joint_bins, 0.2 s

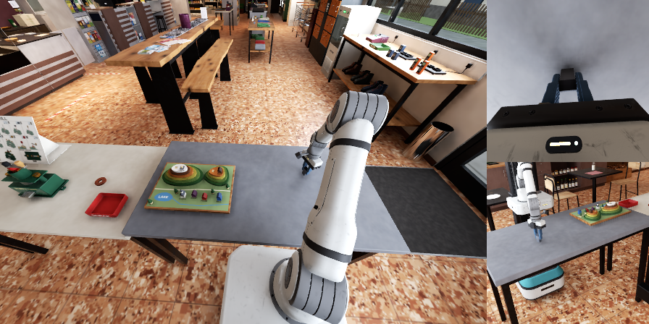R joints 15 47 97 0 36 -130, 609 -144 35, 0 0 -100, 91 42 0, 25. Torso joints 556. Base. Camera 2 157 746, 67 6 -74, 9 -100 0

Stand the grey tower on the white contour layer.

128 126 128 128 130 128 39 128 128 128 128
